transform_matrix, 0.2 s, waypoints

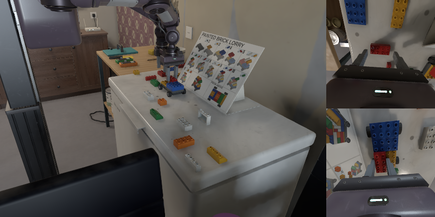R 554 -3 60, 0 0 -100, -100 1 0, 30. L 602 208 46, 0 0 -100, -1 -100 0, 75. Base. Camera 6 -997 475, 40 79 -46, 89 -45 0
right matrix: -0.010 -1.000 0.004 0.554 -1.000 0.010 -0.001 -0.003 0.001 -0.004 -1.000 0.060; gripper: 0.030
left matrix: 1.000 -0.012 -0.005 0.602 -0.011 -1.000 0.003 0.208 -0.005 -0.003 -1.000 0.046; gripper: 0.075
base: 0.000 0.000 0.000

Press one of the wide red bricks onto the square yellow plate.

right matrix: -0.010 -1.000 -0.001 0.553 -1.000 0.010 -0.003 -0.005 0.003 0.001 -1.000 0.043; gripper: 0.019
left matrix: 1.000 -0.012 -0.006 0.604 -0.012 -1.000 0.003 0.208 -0.007 -0.003 -1.000 0.045
